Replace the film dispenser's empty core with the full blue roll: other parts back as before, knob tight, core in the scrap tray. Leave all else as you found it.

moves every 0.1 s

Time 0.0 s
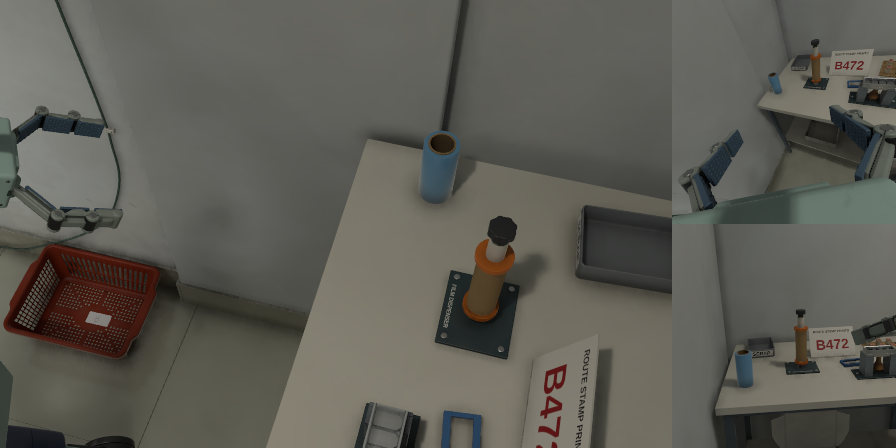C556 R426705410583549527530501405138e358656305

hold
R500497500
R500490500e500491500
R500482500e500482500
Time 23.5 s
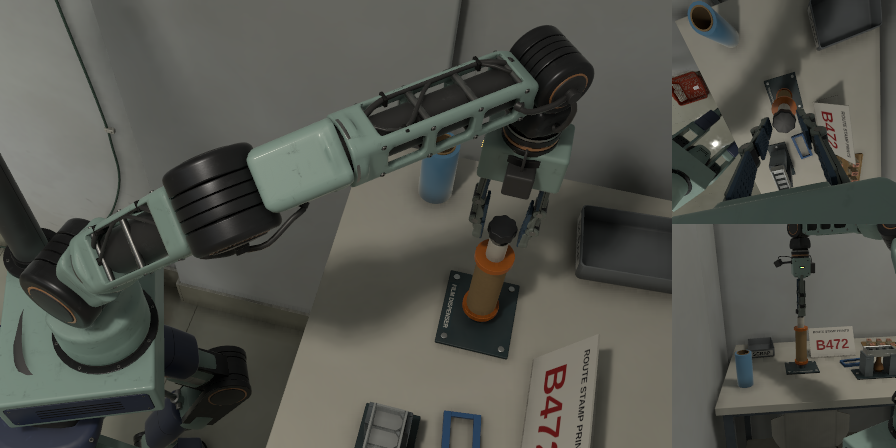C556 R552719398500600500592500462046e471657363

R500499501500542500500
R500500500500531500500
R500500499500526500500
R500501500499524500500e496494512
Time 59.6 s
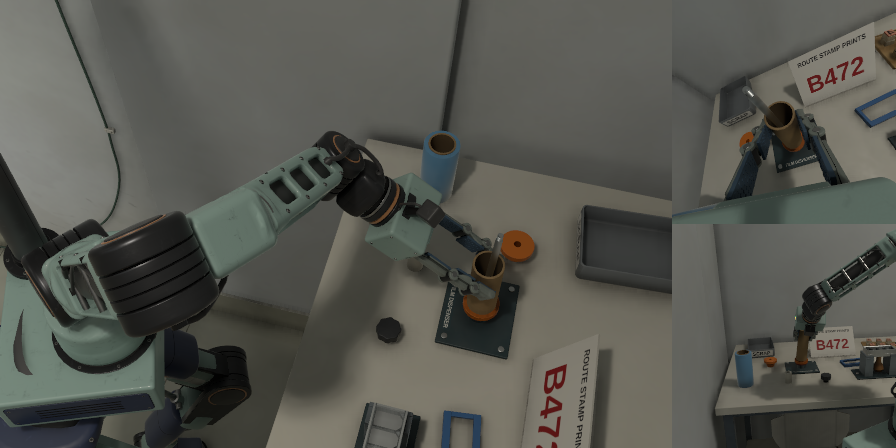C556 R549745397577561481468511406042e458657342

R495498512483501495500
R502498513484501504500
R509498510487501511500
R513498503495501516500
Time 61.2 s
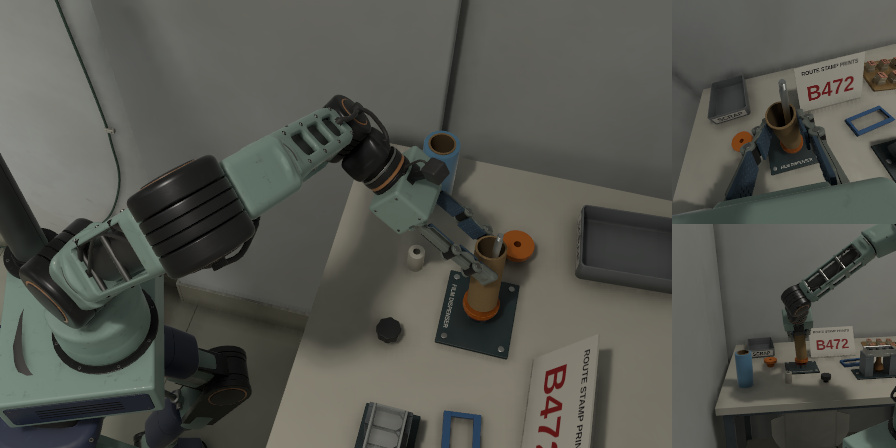C556 R551743401571562467467488406042e465655356

R513498497504501517500
R509498490512500512500
R504498487516500504500
R498498486516501495500
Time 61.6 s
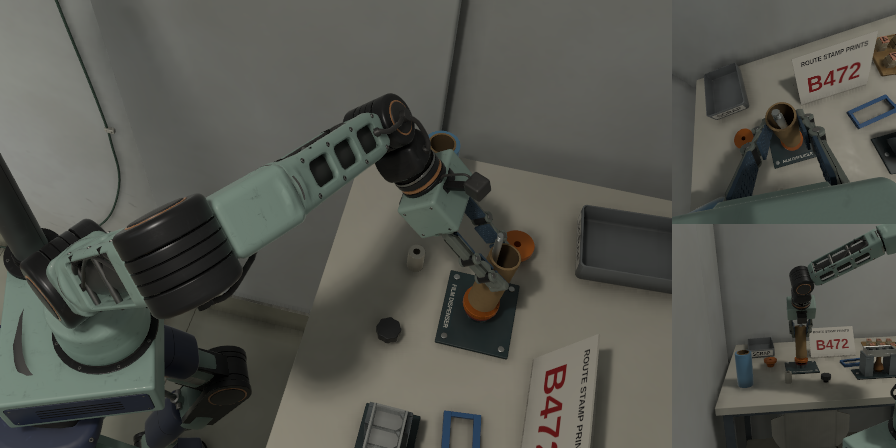C556 R554742397561576479467501406042e463657347

R491498489512501488500e473497475
R487499495504501484500
R486500502496501483500
R489501509488501488500
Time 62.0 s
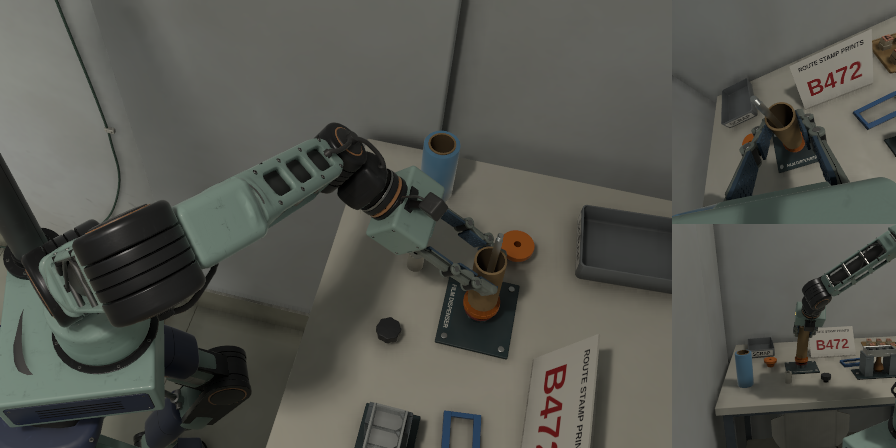C556 R549742397577561481468511406042e455655344

R494500513484501494500
R503498513484501503500
R509497510487501512500
R513498504494501517500
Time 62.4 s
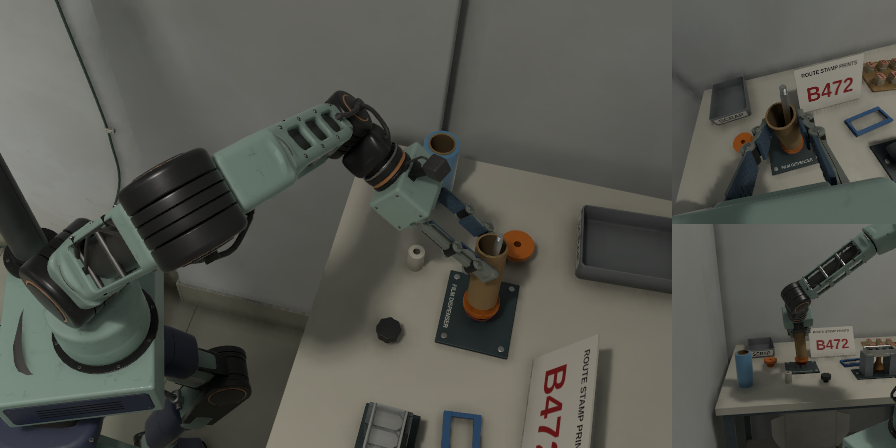C556 R551741401571562467467488406042e463653357

R513499497503500517500
R509498490512500512500
R505498486517501504500e484507464
R497498487516501495500e476502467
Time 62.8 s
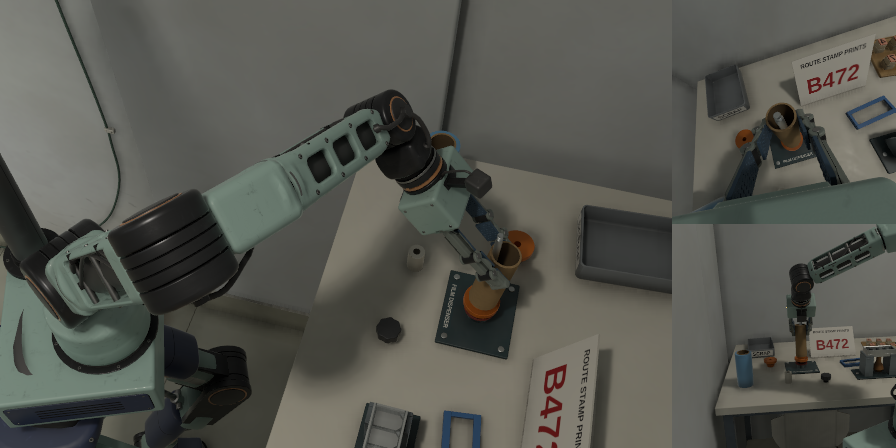C556 R554741397561576479467501406042e462657348

R491498489512501488500e471495476
R486499495504501484500e478490495
R486500502496501483500
R490501509488501487500
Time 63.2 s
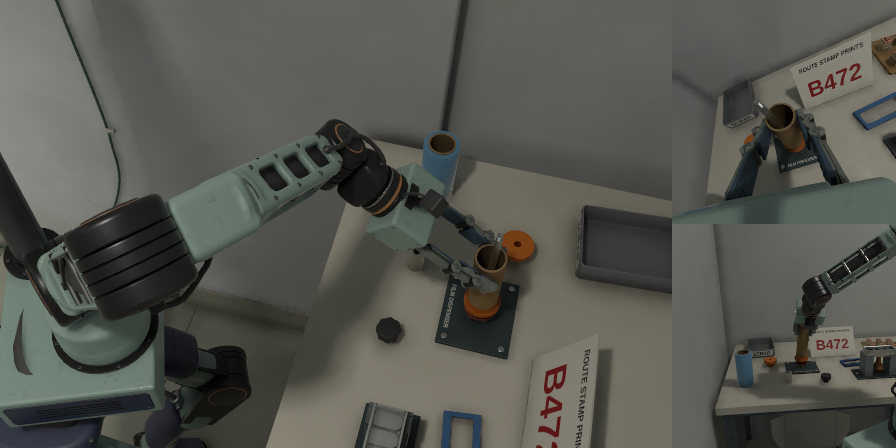C556 R549740396577561481468511406042e453653345

R494500513483501494500
R502498514484501504500
R509497510487501512500
R513498504495501517500
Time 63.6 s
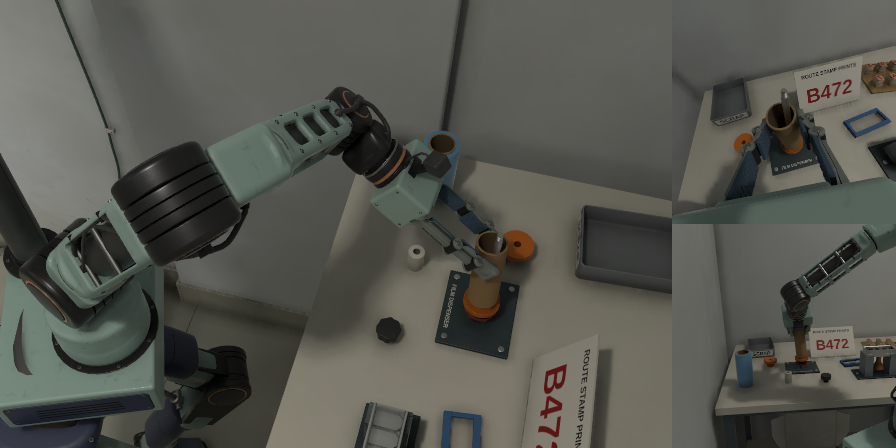C556 R551740401571562467467488406042e462652358

R512498497504500515500
R503497492509499503500
R494497491511500492500
R492499495507500492500
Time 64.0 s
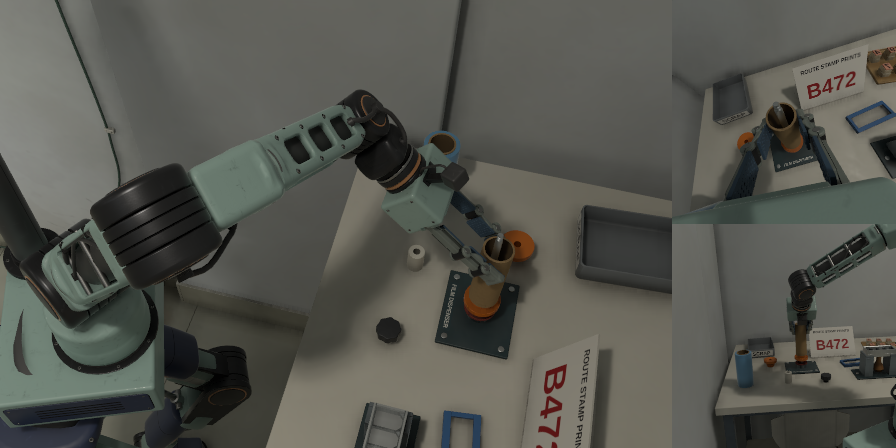C556 R551739398570567475467499406042e458652352

hold
R500500500
hold
R501499501499500501500
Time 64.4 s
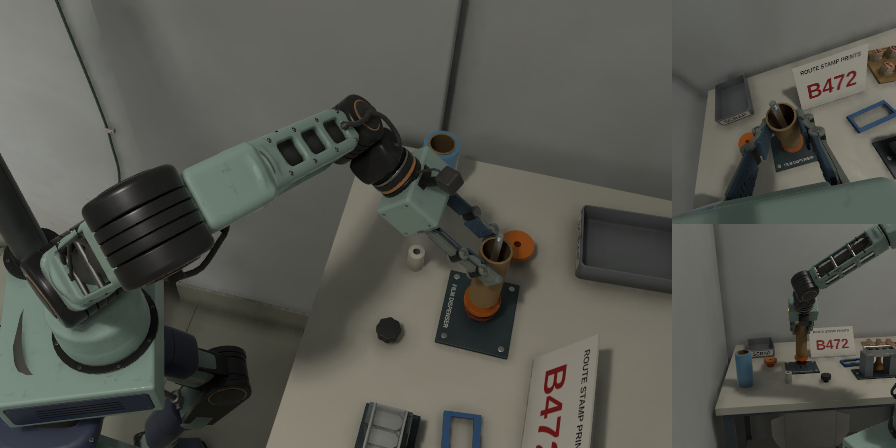C556 R551739398570567476467500406042e457652351

R506498505494500506500
R509496509490500509500
R500498509491500500500
R489499505494499488500
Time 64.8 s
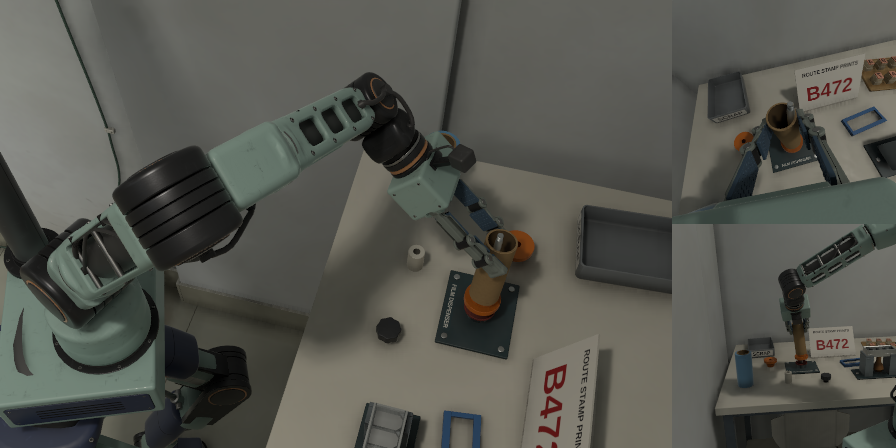C556 R552738401568566468467488406042e462653357

R485498499501499483500
R487499492509499485500
R493500487515499494500e475497474
R500500485517499503500
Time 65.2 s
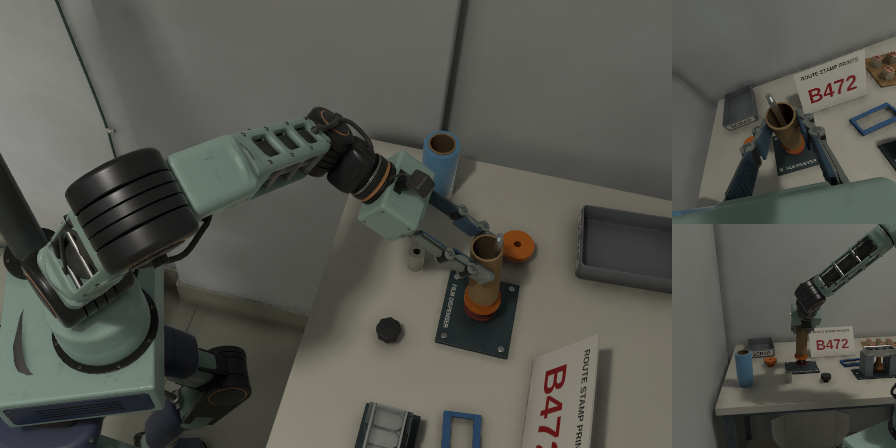C556 R548738398578558478468507406042e453649354

R508500487513500510500
R513498491508500515500
R514498499499500517500
R514499506491499515500
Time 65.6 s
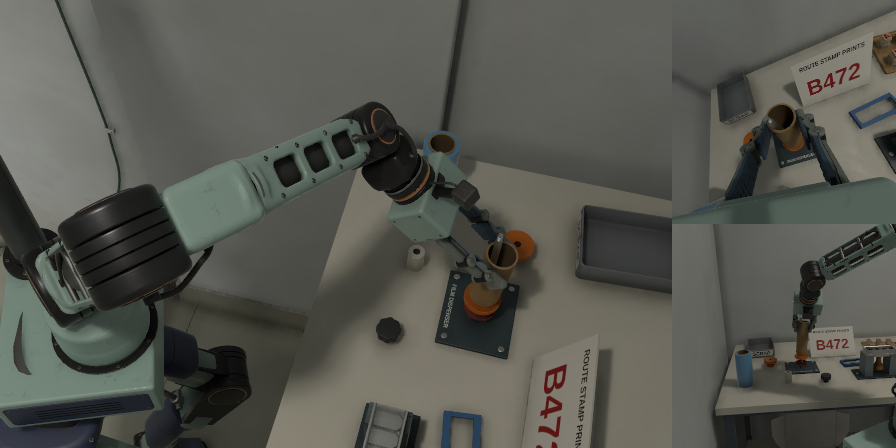C556 R553737396564575482467506406042e452652346

R508501512484499507500
R500500515482499499500
R491499512486499490500
R486499507492499484500
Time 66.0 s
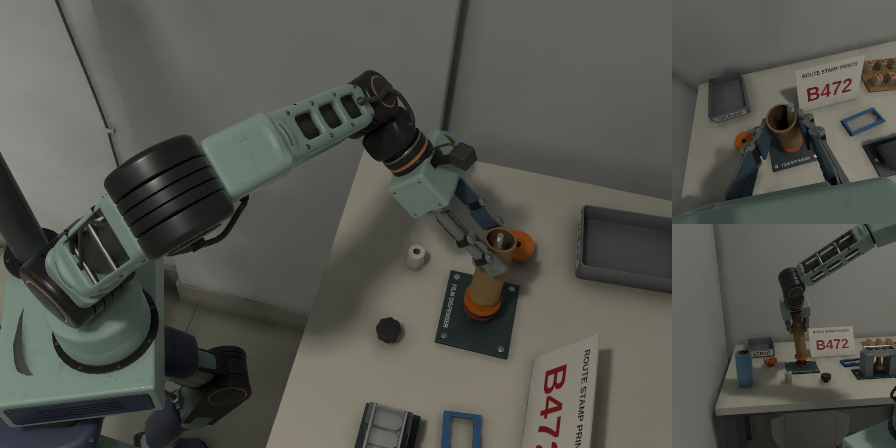C556 R552737401568565467467487406042e460651359

R486499498501499483500
R488500492510499486500
R493500487515499494500
R500500485517499502500e475499470
